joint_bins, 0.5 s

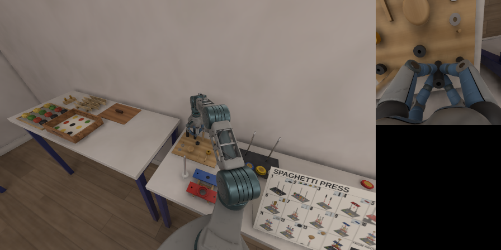R joints 49 -37 56 59 0 66 2, 672 -227 65, 0 0 -100, 97 -23 0, 15, tips 0 -17 157, 17 0 157, 0 18 157, -17 0 157. Torso joints 580. Base. Camera 18 128 762, 70 -32 -64, -41 -91 0

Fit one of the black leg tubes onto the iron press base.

124 133 113 125 128 146 126 0 128 128 128 127 128 127 128 127 127 129 128 127 128 128 128 128
